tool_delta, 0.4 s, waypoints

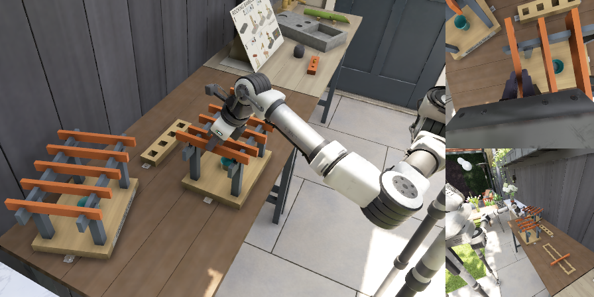R -3 616 735, -39 90 20, 44 0 90, 11. Camera 828, 3 65 76, 100 -4 0

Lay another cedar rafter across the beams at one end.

R496501507500500500496
